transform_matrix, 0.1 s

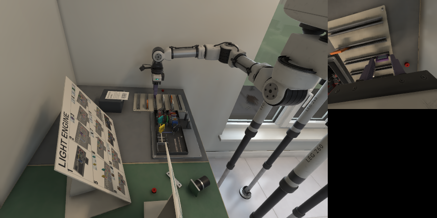R 660 -410 853, 0 0 -100, 0 -100 0, 44. Base. Camera 751 476 1389, -14 -79 -60, -99 10 10
matrix: 1.000 -0.005 0.005 0.660 -0.005 -1.000 -0.003 -0.410 0.005 0.003 -1.000 0.853; gripper: 0.044
base: 0.000 0.000 0.000

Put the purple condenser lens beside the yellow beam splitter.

matrix: 1.000 -0.005 0.005 0.660 -0.005 -1.000 -0.004 -0.410 0.005 0.004 -1.000 0.848
